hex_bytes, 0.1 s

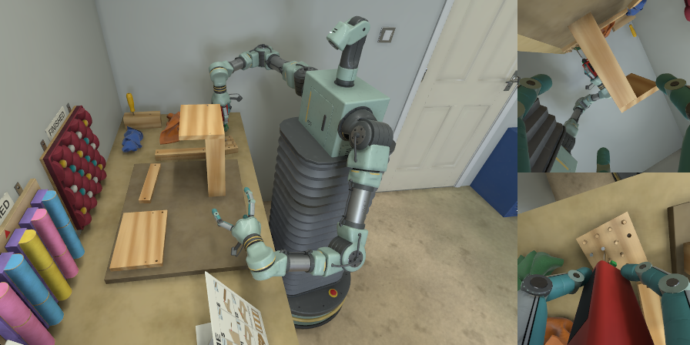R -134 738 1326, 7 100 3, -58 6 -81, 38, tips 0 -23 146, 26 15 146, -24 13 146. L -32 729 713, -37 3 93, -93 -1 -37, 128, tips 0 72 146, 62 -36 147, -62 -37 147. Base. Camera 900, 4 63 78, 100 -6 0

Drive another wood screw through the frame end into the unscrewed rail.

7FD7FA7FA800800800D5B800800800800800800800800800800800800800800800180800800800800800800800800800800800800
